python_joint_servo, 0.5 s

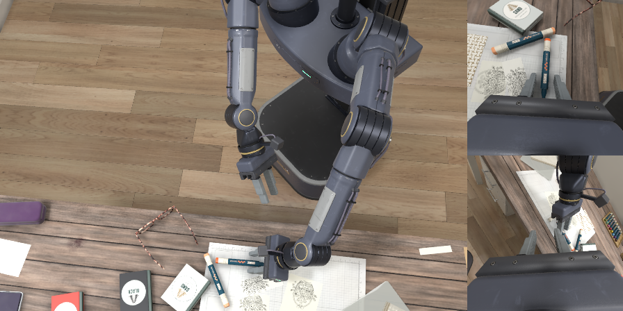R joints -40 72 -4 66 49 22 58, 529 308 142, 20 72 -66, 84 22 50, 36. L joints 31 64 -4 53 38 49 77, 660 398 25, 48 -46 -75, -69 -73 0, 36. Torso joints 508. Camera 798 672 1342, -20 -39 -90, -79 61 -8
right.servo_j([-0.694, 1.255, -0.071, 1.149, 0.850, 0.384, 1.018])
right.gripper.move(0.036)
left.servo_j([0.541, 1.124, -0.069, 0.921, 0.655, 0.852, 1.350])
left.gripper.move(0.036)
torso.move(0.508)

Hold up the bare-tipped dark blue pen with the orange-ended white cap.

left.servo_j([0.541, 1.134, -0.069, 0.914, 0.655, 0.851, 1.350])
left.gripper.move(0.000)
